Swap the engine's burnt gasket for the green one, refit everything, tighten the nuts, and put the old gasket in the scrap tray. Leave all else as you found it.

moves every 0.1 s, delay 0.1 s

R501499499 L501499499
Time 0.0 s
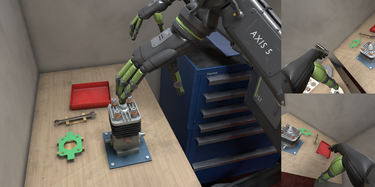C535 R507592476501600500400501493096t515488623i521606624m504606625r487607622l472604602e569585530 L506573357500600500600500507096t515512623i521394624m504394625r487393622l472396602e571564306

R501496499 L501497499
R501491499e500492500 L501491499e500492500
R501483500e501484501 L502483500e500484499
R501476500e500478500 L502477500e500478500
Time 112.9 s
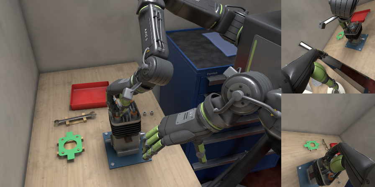C535 R481625403490599504412489546004t516536624i524555625m506555624r490540563l479539557e510546456 L520607345500600500596500472096t515512623i521394624m504394625r487393622l472396602e598568286

R499498503499446493500l500500498e505510565
R499498502500447493500m500497498r500500497l500500498
R499499501501451494500
R500499501501457496500m500496498r500501497l500501498
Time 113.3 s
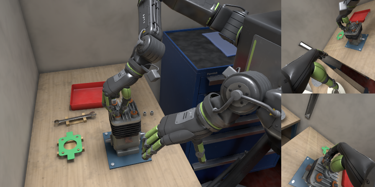C535 R481624403499600499406499467004t517536624i524555625m506555624r490540560l479540554e512549483 L519607346500600500596500472096t515512623i521394624m504394625r487393622l472396602e598568286

R500499501501461496500
R500499501501464497500
R500499500501466499500t499512496i498492497m500495498r500501498l500501498
R500499500501467499500e496523507
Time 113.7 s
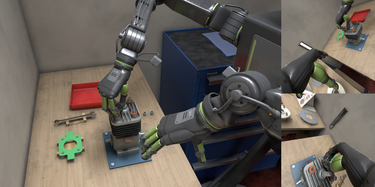C535 R481624404502600502440502420004t517536624i524555625m506555624r490541558l479540553e514554494 L519607346500600500596500472096t515512623i521394624m504394625r487393622l472396602e598568286

R500499500501465499500
R501499501500463500500r499501499l500501499
R501499501500462500500
R501499501499459500500
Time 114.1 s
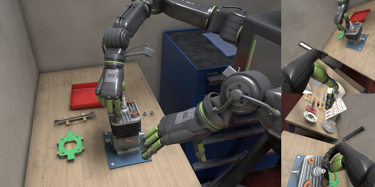C535 R480624404500600503489503401004t517536624i524555625m506555624r490542556l478542551e512563495 L519607346500600500596500472096t515512623i521394624m504394625r487393622l472396602e598568286

R501499501498455500500
R501499502497451499500
R500499502496448498500e486511459
R500499501496446497500
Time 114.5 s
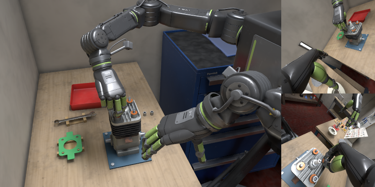C535 R480624404500600499555499417004t516536624i524555625m506555624r490542556l478542551e507572486 L519607346500600500596500472096t515512623i521394624m504394625r487393622l472396602e598568286

R500499501496445496500
R500499501497452495500
R500498501499463496500
R501498501500476498500
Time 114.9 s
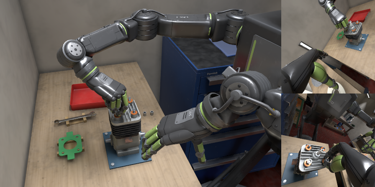C535 R480624403509600495597490477004t516536624i524556625m506555624r490542556l478542551e503576463 L519607345501600500596500472096t515512623i521394624m504394625r487393622l472396602e598567286

R502498501501490499500e501496481
hold
hold
hold
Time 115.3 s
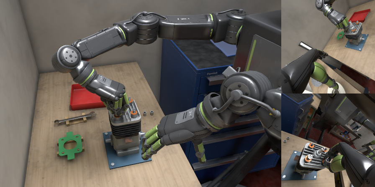C535 R481624403511599497599489491004t516536624i524555625m506555624r490542556l478542551e503576455 L519607346500600500596500472096t515512623i521394624m504394625r487393622l472396602e598567286

Rt499506498i499496499m500498499
R501499501500501501500t501500500i500501500m500499500
Rt500498500i500502500m500502500
R502499501500504501500t500496500i500504500m500504500
R502499502501513502500t500496500i500504500m500505500
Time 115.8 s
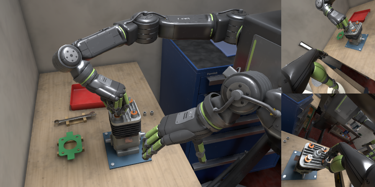C535 R481624403510599497599490490007t517534624i524557626m506556625r490542556l478542551e503576455 L520607345500600500596500472096t515512623i521394624m504394625r487393622l472396602e598567286

R501499502501524503500
R501499502501538505500t500499500i500503500m500503500r500499502l500499501
R502499501503549506500t499500500r500499504l500499503e507492556
R503498501504554505500m501502500r500498508l501498506
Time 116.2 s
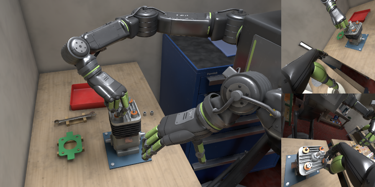C535 R480624403503600497585496447015t516531624i524561626m506561625r490542557l478542551e503575469 L519607345501600500596500472096t515512623i521394624m504394625r487393622l472396602e598567286

R503499500504554504500l501499504
R502499499503552502500r500500504e514487538
R501499499502549501500m500501501r500500502l501499503e513477526
R500499499501545501500r500500502
